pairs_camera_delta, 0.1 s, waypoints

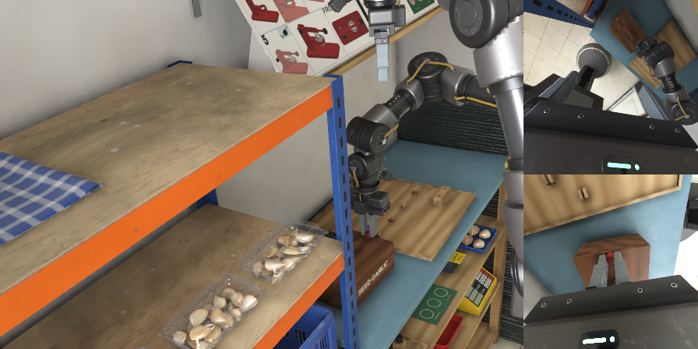R 288 152 1528, 13 88 45, 80 18 -58, 13. L 240 -217 1128, 12 88 45, 17 -47 87, 110. Base. Camera 1811, -12 -88 -45

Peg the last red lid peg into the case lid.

R: position x=+0 y=-1 z=-1 rotation rx=-0.1 ry=+0.1 rz=+0.0 grip=+17 | L: position x=+0 y=+1 z=+0 rotation rx=+0.0 ry=+0.0 rz=+0.2 | base forward=+0 left=+0 turn_left=+0.0
